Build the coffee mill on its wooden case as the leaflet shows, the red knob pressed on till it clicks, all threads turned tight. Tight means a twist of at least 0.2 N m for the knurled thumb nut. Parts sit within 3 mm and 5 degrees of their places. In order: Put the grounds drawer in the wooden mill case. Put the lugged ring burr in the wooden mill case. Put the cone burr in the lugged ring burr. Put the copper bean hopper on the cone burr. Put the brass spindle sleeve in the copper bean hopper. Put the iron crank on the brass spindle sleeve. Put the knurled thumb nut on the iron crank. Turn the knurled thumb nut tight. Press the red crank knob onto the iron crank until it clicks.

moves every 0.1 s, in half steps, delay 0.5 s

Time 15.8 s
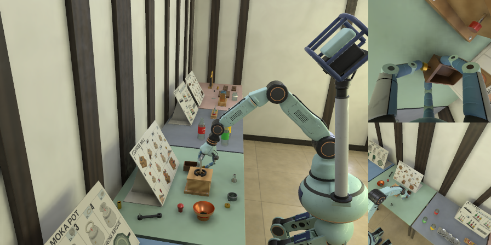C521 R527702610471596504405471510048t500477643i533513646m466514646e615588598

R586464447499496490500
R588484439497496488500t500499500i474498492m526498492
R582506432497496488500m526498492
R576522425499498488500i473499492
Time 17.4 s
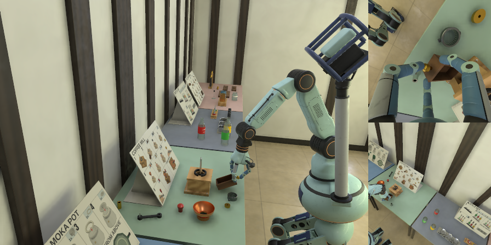C521 R566695566493600501400493504045t500479643i533511646m466512646e632574583

R500500500
hold
Ri476497493
hold
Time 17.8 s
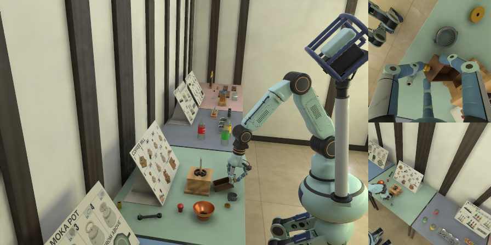C521 R564698565493600500400493504045t500479643i533511646m466512646e629576583

R500500500500500502500
R500500502502500514500
R500500502503502526500m524496493
R498500500503502520500
R492498500
R486500502
R490500502
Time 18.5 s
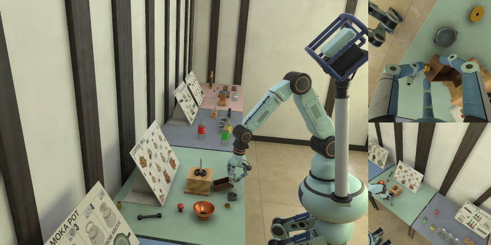C521 R563698565489599501401489504045t500479643i533512646m466512646e630575583

R497496505i475497493
R500494506
Ri475497492
R498502500501504504500
